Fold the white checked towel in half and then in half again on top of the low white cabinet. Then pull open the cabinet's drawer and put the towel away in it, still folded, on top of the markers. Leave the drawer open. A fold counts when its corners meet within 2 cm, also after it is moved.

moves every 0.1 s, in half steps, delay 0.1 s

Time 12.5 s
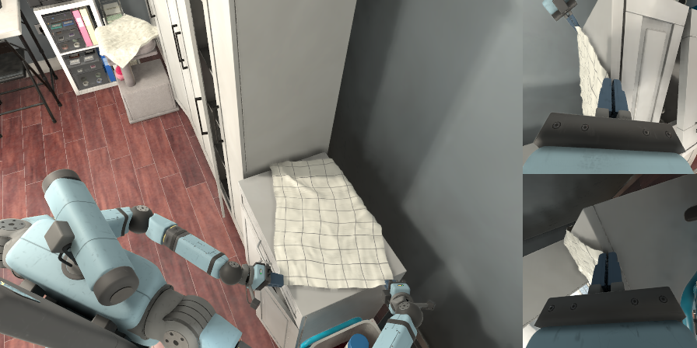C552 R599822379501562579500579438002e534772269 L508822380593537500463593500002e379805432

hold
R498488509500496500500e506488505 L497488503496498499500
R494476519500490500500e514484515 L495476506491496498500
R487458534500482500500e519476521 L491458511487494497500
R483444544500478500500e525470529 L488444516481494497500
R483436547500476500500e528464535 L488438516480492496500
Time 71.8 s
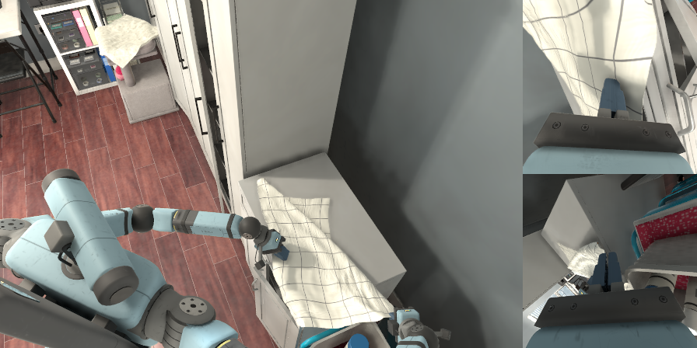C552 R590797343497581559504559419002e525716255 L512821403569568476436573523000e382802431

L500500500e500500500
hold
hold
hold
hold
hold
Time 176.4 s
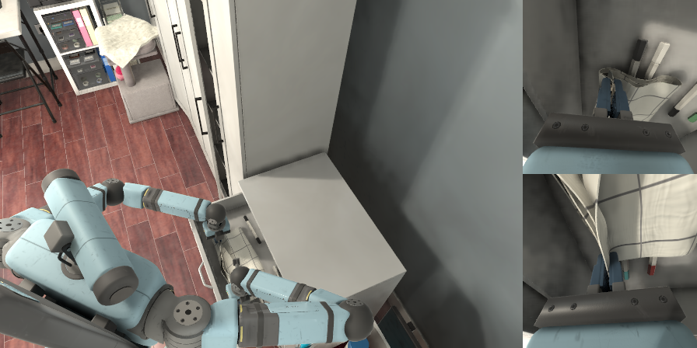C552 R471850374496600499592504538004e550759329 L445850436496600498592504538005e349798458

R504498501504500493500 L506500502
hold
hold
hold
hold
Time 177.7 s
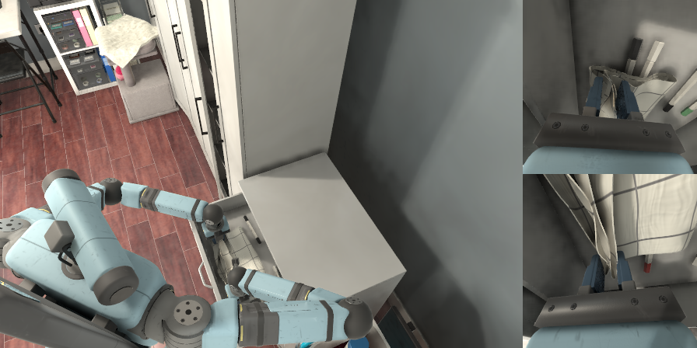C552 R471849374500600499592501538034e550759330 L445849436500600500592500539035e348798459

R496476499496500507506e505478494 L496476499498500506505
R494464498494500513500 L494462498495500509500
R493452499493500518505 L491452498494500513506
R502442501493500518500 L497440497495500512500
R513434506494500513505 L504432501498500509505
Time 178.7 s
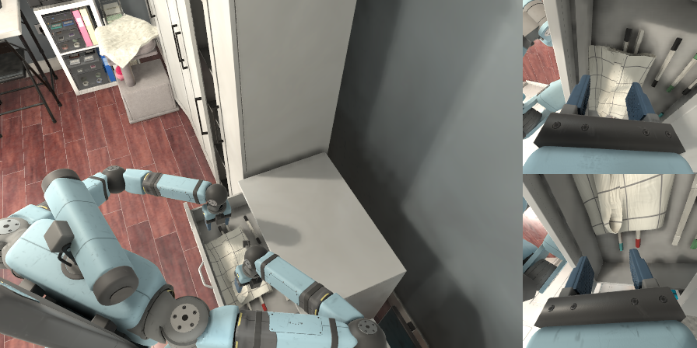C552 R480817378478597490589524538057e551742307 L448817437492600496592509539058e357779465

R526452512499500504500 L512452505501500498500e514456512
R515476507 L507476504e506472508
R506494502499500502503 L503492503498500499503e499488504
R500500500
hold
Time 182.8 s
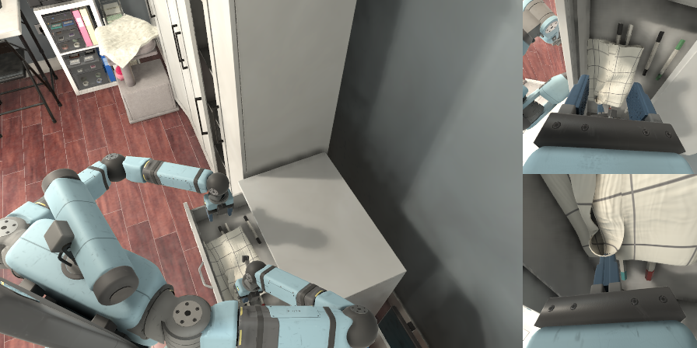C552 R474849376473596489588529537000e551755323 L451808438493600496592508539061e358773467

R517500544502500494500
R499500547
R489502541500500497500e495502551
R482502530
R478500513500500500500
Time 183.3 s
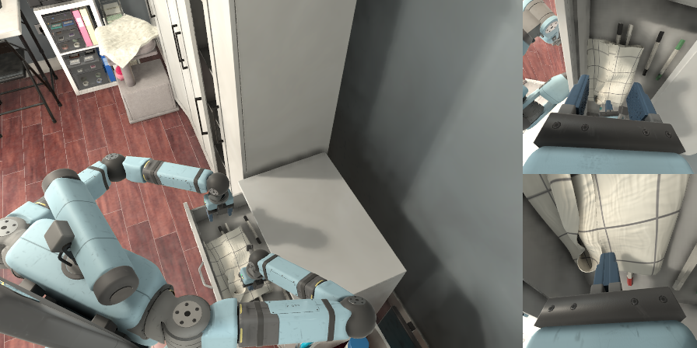C552 R477849388478597491589524538000e550755333 L451808438493600496592508539061e358773467

R476500497500500503500
R471500488499500504500
R469500484498500506500
R469502484496500507500
R471506485498500509500
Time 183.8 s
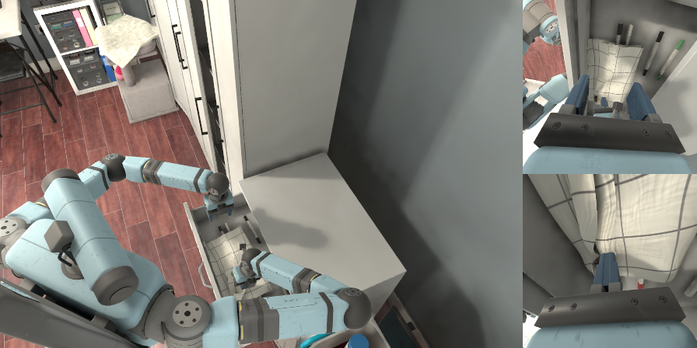C552 R470849386475596489589528537000e550757336 L451808438493600496592508539061e358773467

R472508486499500507500
R475510486498500506500
R479508490496500505500
R485506493497500503500
R493504496
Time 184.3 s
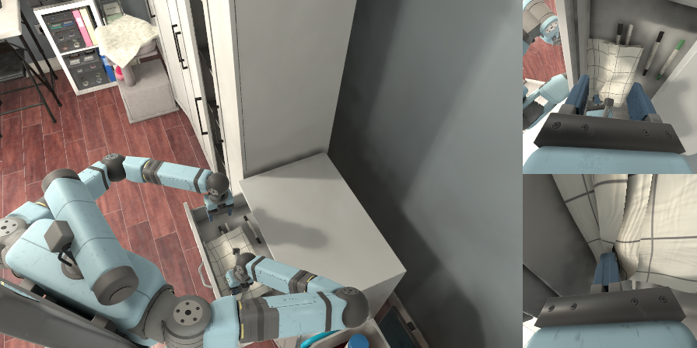C552 R463851383469594487587533537000e549760338 L451808438493600496592508539061e358773467

hold
R500500500
hold
R500498500
R502490501501500498500
R506478502504500495500
R507466504505500491500e503480497
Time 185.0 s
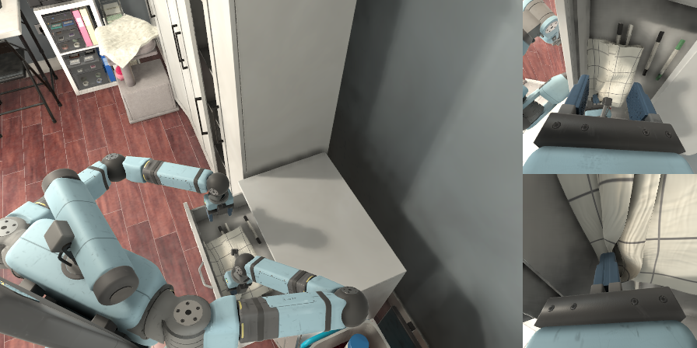C552 R463850383470595488587533537000e549759337 L451808438493600496592508539061e358773467

R512458505505502488500e505470497
R526462507506502484500e505474488
R540474506506500481500
R554488507508500478500
R562500508510500477500
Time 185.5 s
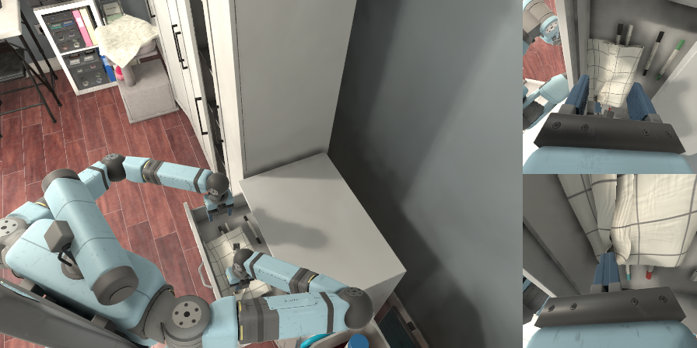C552 R470841384484598493591518538000e551753332 L451808438493600496592508539061e358773467

R549512508509500481500
R532522506506500487500
R517532504502500491500
R509534502502500494500
R504530501502500494500
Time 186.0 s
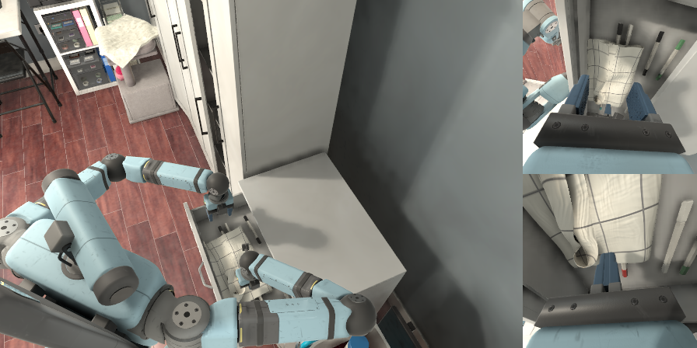C552 R480846386497600499592503538000e551755331 L451808438493600496592508539061e358773467

R504520501
R502510501
hold
hold
R496504499
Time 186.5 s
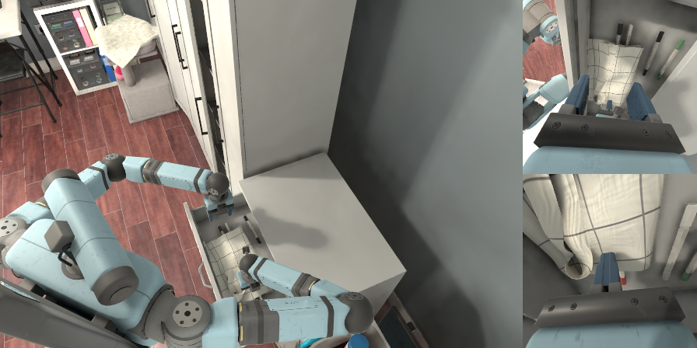C552 R480850386499600500592501538000e550756332 L451808438493600496592508539061e358773467

R493506496
R488508495e497504513
R482508493499500502500e497504516
R477504490498500506500
R475500489496500507500
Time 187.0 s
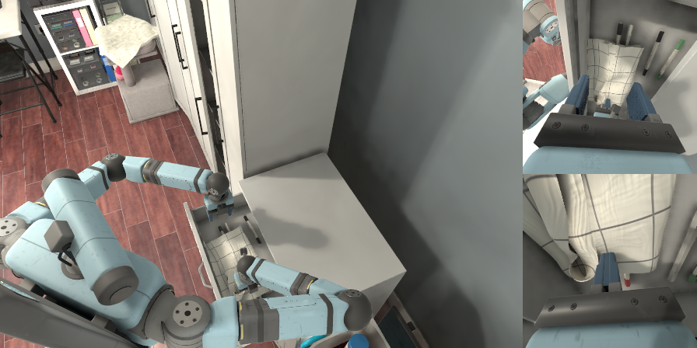C552 R477852385498600499592502538000e550757335 L451808438493600496592508539061e358773467

R475500489496500510500
R474500488495500512500
R474502488494500516500
R474504488491500519500
R472504486492500522500
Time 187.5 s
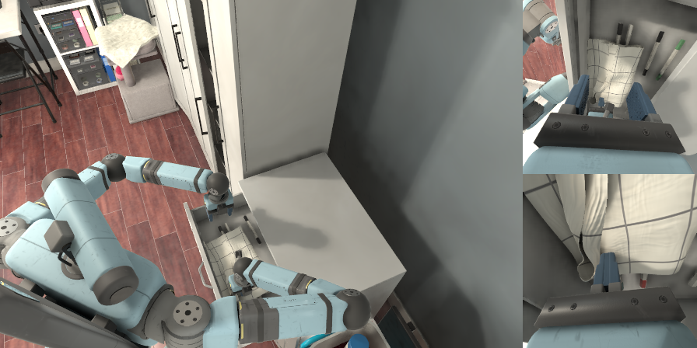C552 R471852382488599495592513538000e549759335 L451808438493600496592508539061e358773467

R472504486492500522500
R479504487491500519500
R485502493494500513500
R493500496498500509500
hold
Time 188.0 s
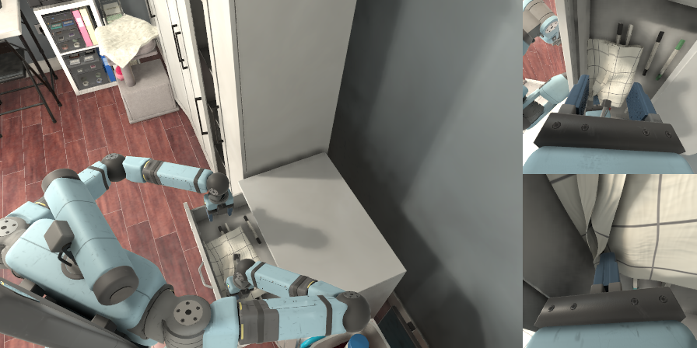C552 R464853379470595488587532536000e549760334 L451808438493600496592508539061e358773467

R500500500500500500500
hold
hold
R509498508502500494500
R518494516504500490500
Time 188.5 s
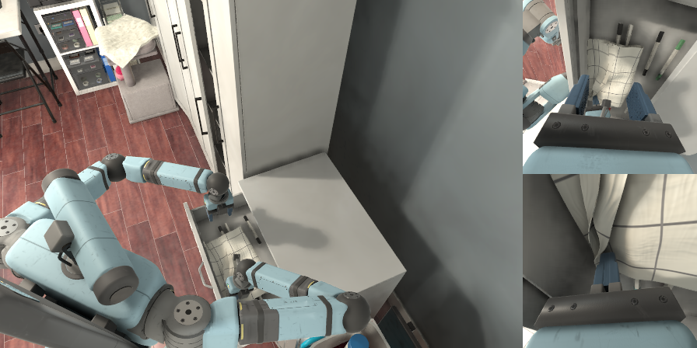C552 R464853379470595488587532536000e549760334 L451808438493600496592508539061e358773467

R526492525506500484500e502484513
R530492536507500480500
R524496545507500480500
R515500553507500482500
R508502555506498484500
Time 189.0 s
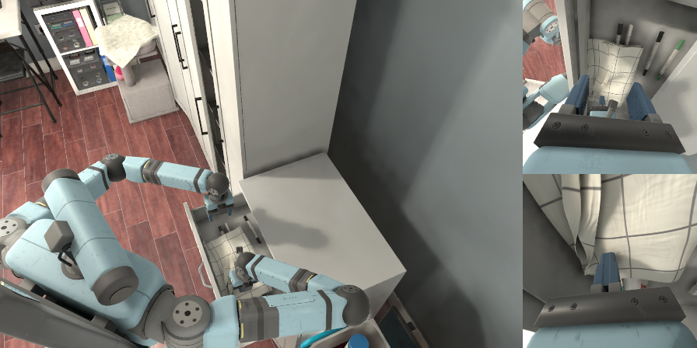C552 R471851388486599494591515538000e548758341 L451808438493600496592508539061e358773467

R501502554505500488500
R494504550504500493500
R489506543502500494500
R485506532501500498500e487502539
R480506517
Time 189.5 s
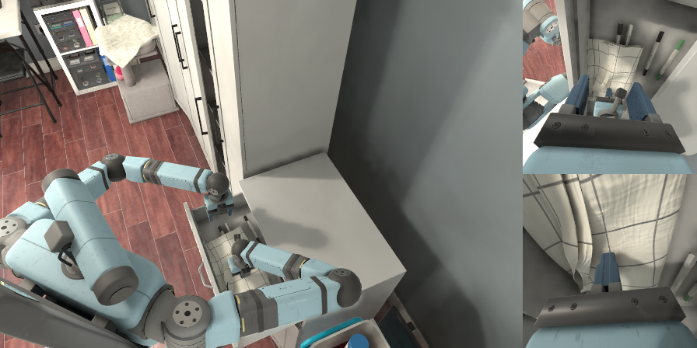C552 R470852402495600497592506539000e545760354 L451808438493600496592508539061e358773467

R475504502499500504500
R469504489498500509500
R471502485494500513500
R472502484493500518500
R473504482493500520500
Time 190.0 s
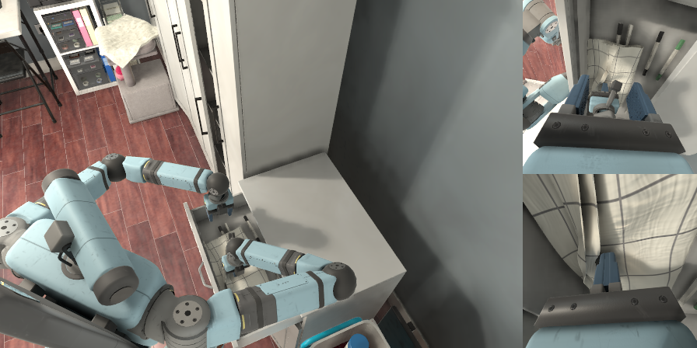C552 R462853401487599494591515538000e544762355 L451808438493600496592508539061e358773467

R475504481492500522500
R479502484491500519500
R485500487494500513500
R492500493496500507500
hold
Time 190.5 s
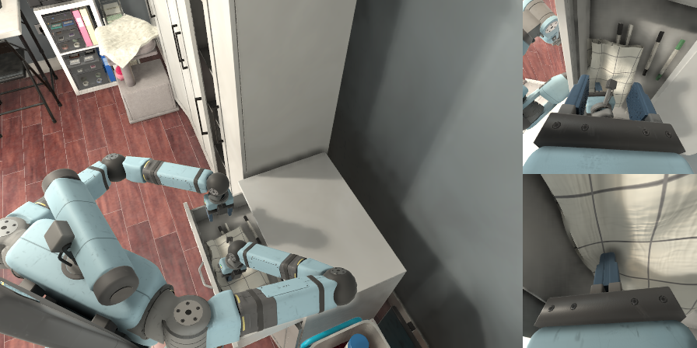C552 R457854397471595488588531537000e544764353 L451808438493600496592508539061e358773467

hold
hold
hold
R500492500
R503482500501500498500
R507468498
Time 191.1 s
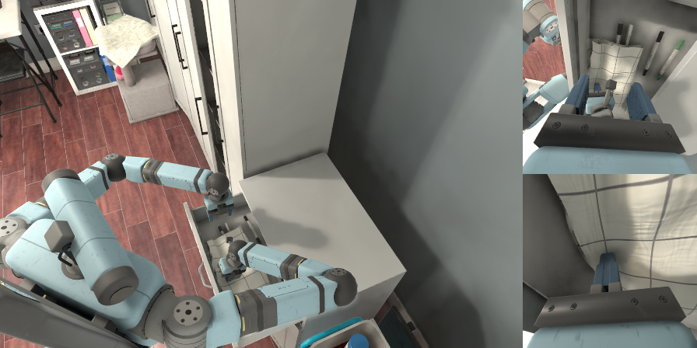C552 R457852397471595487587532537000e544764352 L451808438493600496592508539061e358773467

R514456496503500497511e513468482
R523444488
R534436482500500497526
R546428474
R553424469501500498515
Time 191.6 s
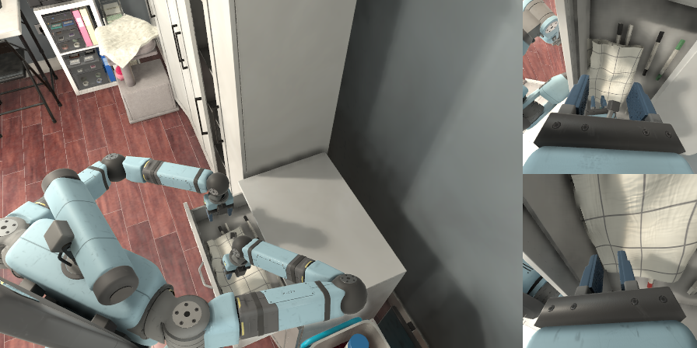C552 R465836393473596489588529537026e549753340 L451808438493600496592508539061e358773467

R556422466
R556422466498500499514
R553424469498500499500e505464409
R549430471500500500505e499470412
R538448477e498480432
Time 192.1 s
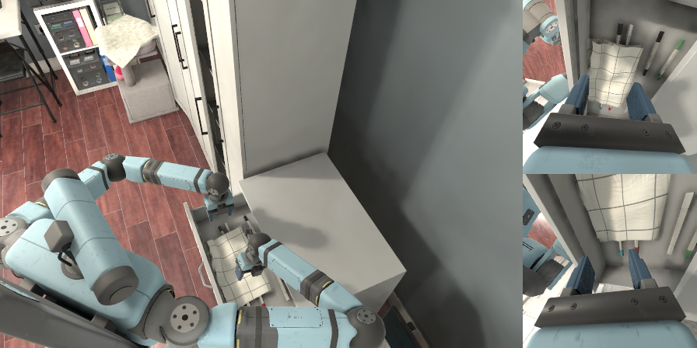C552 R480815384474596490588528537060e552743313 L451808438493600496592508539061e358773467

R523468486498500499500
R511486494
hold
R502500501
hold
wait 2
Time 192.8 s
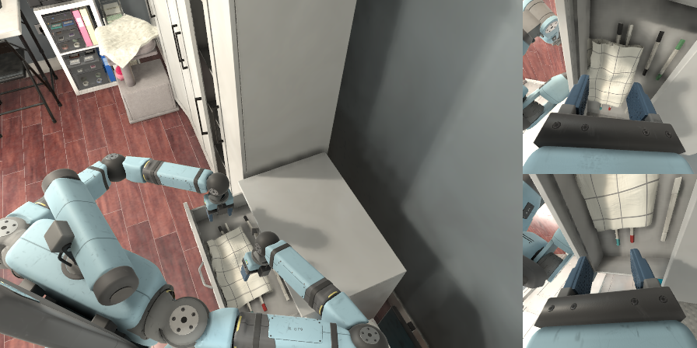C552 R483810382474596489589528537060e551742308 L451808438493600496592508539061e358773467

L506512502504500495493
L512528505506500490476
L521546510507500482500
L529562515510500477480
L534574516512500474500
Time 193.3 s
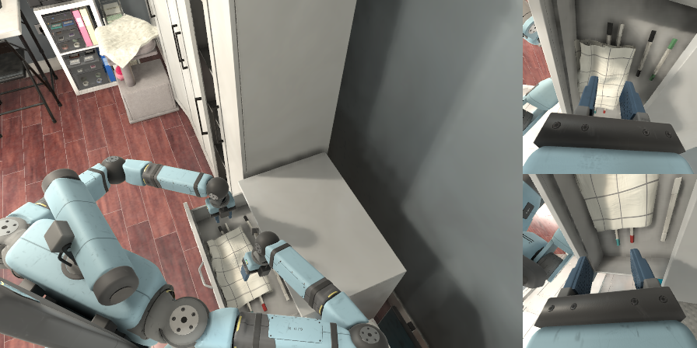C552 R483810382474596489589528537060e551742308 L455817440505600502592494539017e356778466

L535576515514500472490
L532574515511502472500e485536490
L529568515511502475495e488532490
L522562511509500481500e492530488
L516556506506500487500
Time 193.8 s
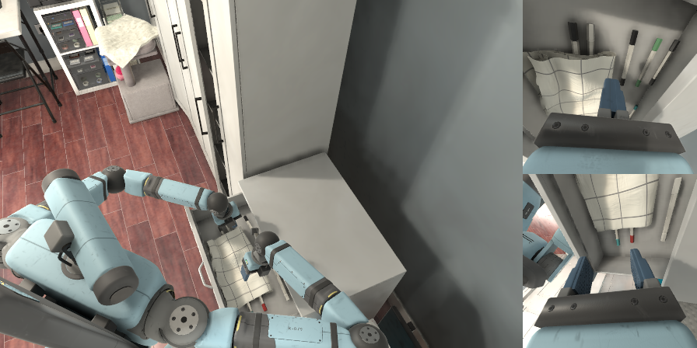C552 R483810382474596489589528537060e551742308 L463837444527595512588470536000e354788463

L512550505504500490500
L510546504502500494500
L509544505502500494500
L507540501502500494500
L504530501e504510493
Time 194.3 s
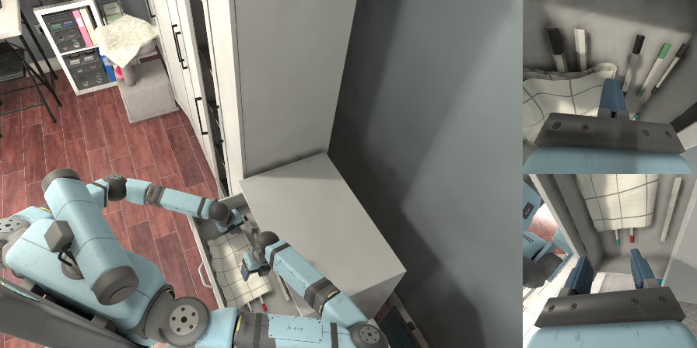C552 R483810382474596489589528537060e551742308 L466850446534593515586463536000e353795459

L504520501501500498500e503502497
hold
L500502500
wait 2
L500502500
L500506500
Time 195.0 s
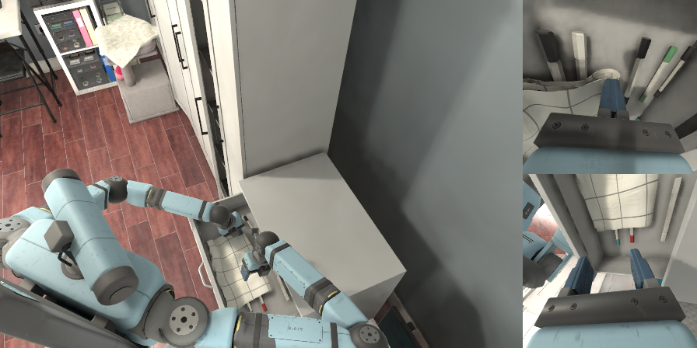C552 R483810382474596489589528537060e551742308 L467852446534593515586462535000e354795458

L500508500
L500510500
L500510500
L500508500
R500500500 L500512500
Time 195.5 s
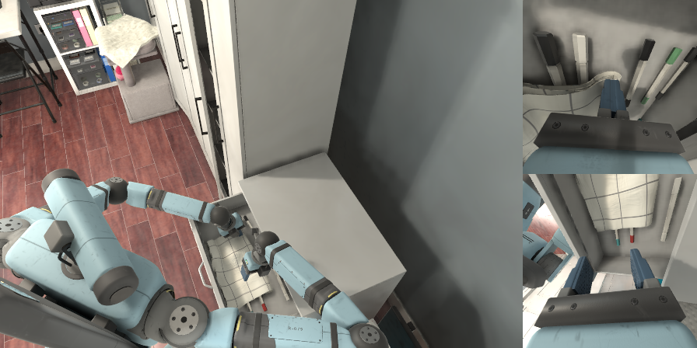C552 R483810382474596489589528537060e551742308 L467854446535593515586462535000e354796457

L500500500
hold
hold
hold
hold
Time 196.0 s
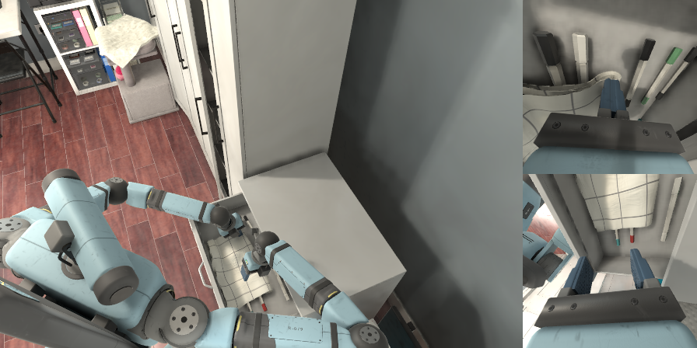C552 R483810382474596489589528537060e551742308 L467854445534593515586462535000e354796457

hold
L499502502
hold
L503502503
L509502502
L512502505
L513502506
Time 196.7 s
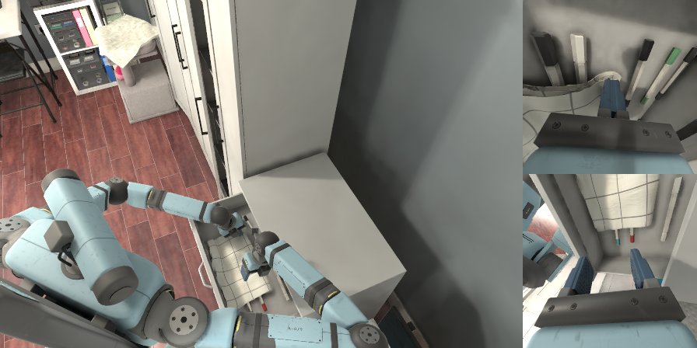C552 R483810382474596489589528537060e551742308 L468854446534593515586462535000e355796457

L513502506
L512500505
L512500505
L510500504
hold
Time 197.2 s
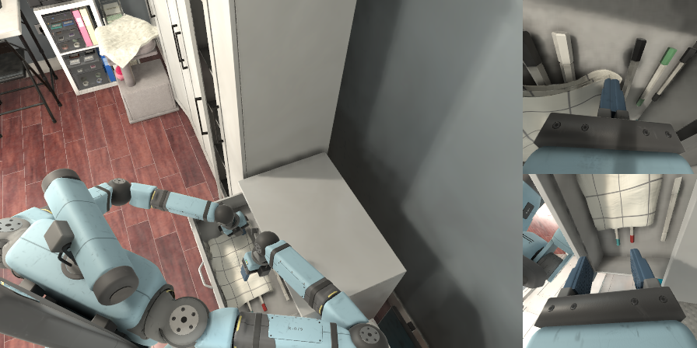C552 R483810382474596489589528537060e551742308 L471854447534593515586462535000e358796456

hold
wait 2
L497500500
L494500498
L488500495
L487502494
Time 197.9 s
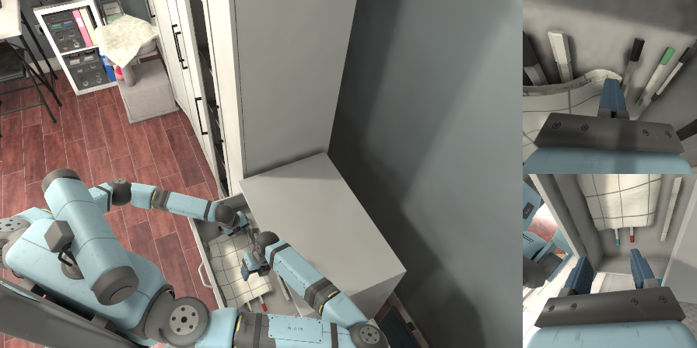C552 R483810382474596489589528537060e551742308 L470854447534593515586462535000e356796456

L485502493
L485500493
L488500495
L491500498
hold
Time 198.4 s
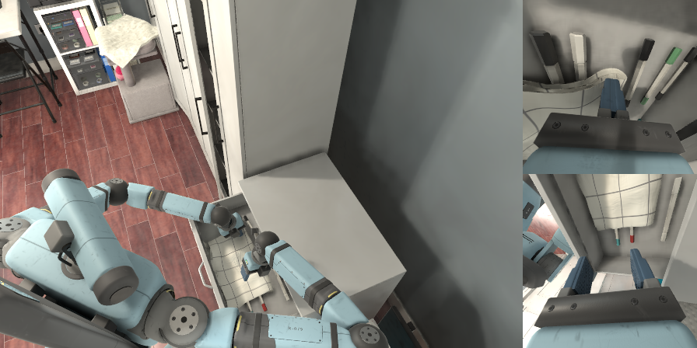C552 R483810382474596489589528537060e551742308 L467854446534593515586462535000e353797457

hold
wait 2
L500502500
L500504500
L500504500
L500504500
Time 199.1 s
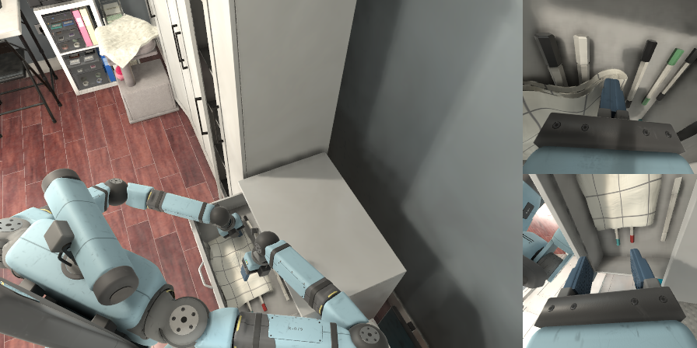C552 R483810382474596489589528537060e551742308 L466855446534593515586462535000e353797457

L500506500
L500508500e502498501
Le502496501
L500504500
L500506500
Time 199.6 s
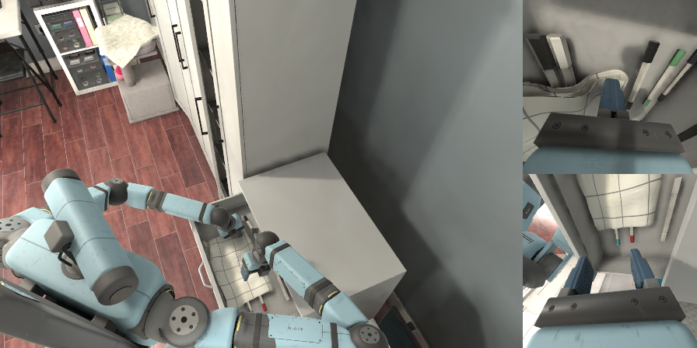C552 R483810382474596489589528537060e551741308 L466856445534593515586462535000e353797457

L500508500
hold
L500500500
hold
hold
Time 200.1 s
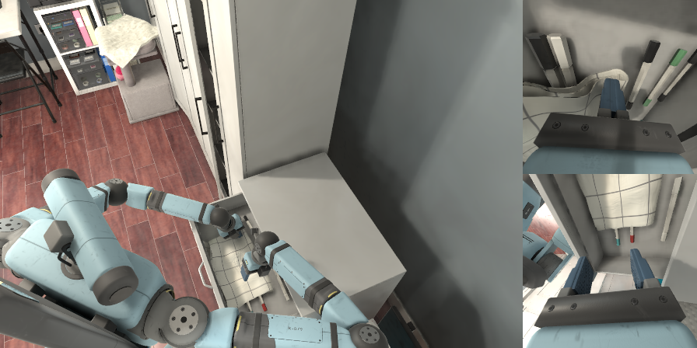C552 R483810382474596489589528537060e551742308 L466856445534593515586462535000e353797457

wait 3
L500504500
hold
L503506503
L507508504
L510506506
L515506507
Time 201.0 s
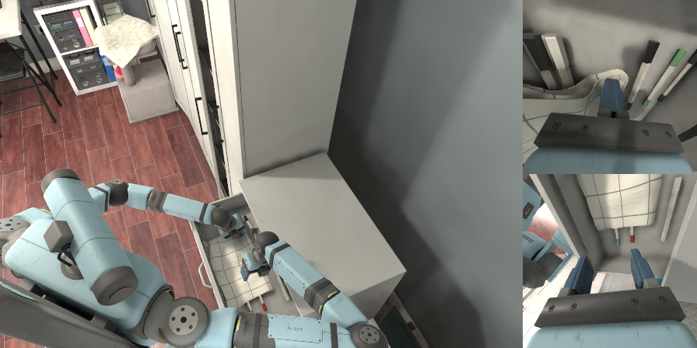C552 R483810382474596489589528537060e551741308 L468856446535593515586462535000e354797456

L516506509
L516506509
L513506506
L510506504
L506506502
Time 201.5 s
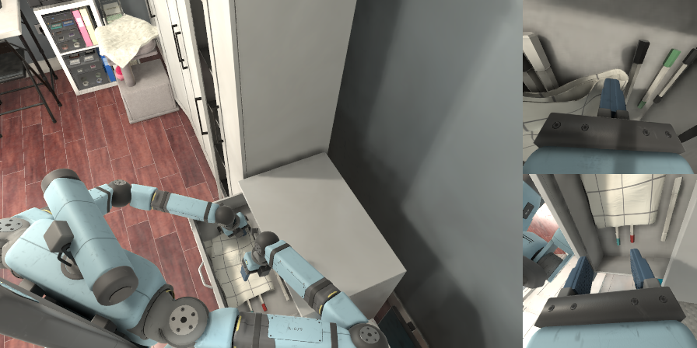C552 R483810382474596489589528537060e551742308 L471856447534593515586462535000e358797455

hold
hold
L502500501
L502492501
L500478500
L497466497499500502510
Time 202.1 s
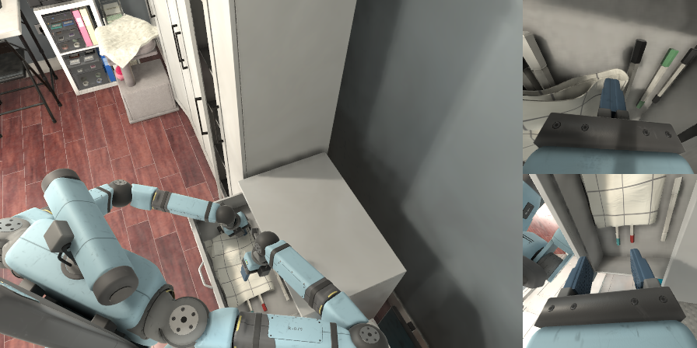C552 R483810382474596489589528537060e551742308 L471855448534593515586463535000e358796456

L487464491495500509508e501478514
L476468488493500518517
L466470481490500523500
L460474476486500528520
L456474475487500531500
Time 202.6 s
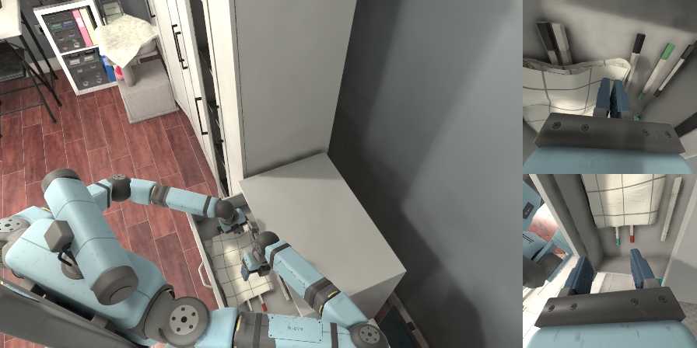C552 R483810382474596489589528537060e551742308 L465846444521597509590477537016e358791459

L454478473485500532505
L454488473485500532500
L454496473485500532500e507492501
L456504475488500532500
L457512476488500532504
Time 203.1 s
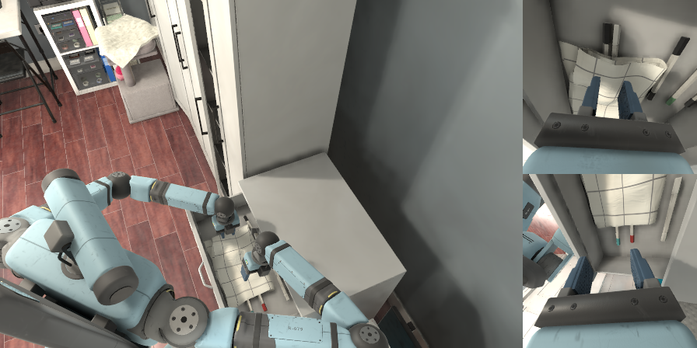C552 R483810382474596489589528537060e551741308 L453842437491600496592510538031e359789459

L457514476487500531500
L460512479486500528500
L472510484490500521500
L482506490495500515500
L491502495
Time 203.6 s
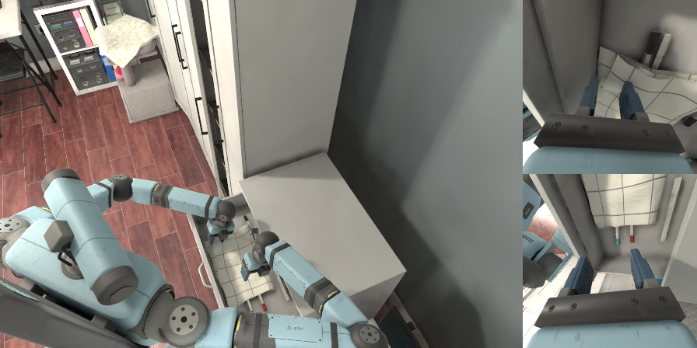C552 R483810382474596489589528537060e551741308 L443845432468594486586535536035e360792457

L497500497499500502500
hold
hold
L500508500
L500516500500500503500
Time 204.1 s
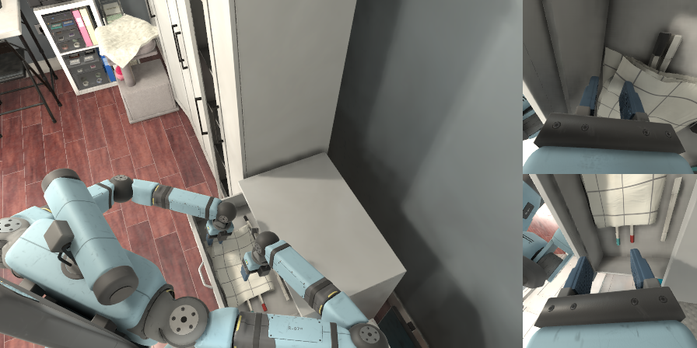C552 R483810382474596489589528537060e551741308 L442845431466593485586537536035e360792457

L498522499
L498526499500500503496
L497526497
L500520497499500502492
L498512499
